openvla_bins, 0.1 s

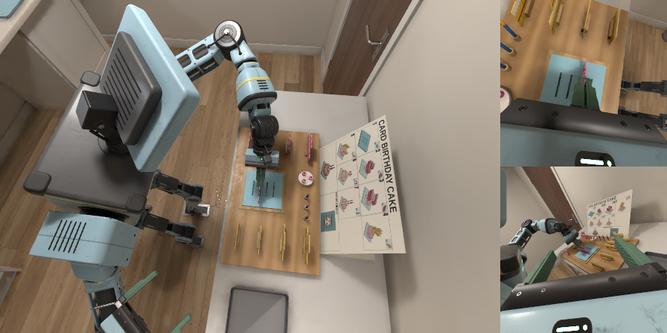R -181 293 530, 73 -60 33, 66 74 -11, 110. L 36 59 850, -5 88 46, -99 -9 7, 1. Base. Camera 898, -3 -41 -91

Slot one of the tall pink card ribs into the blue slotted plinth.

128 128 128 128 128 128 255 128 128 128 128 128 128 30 128 128 128
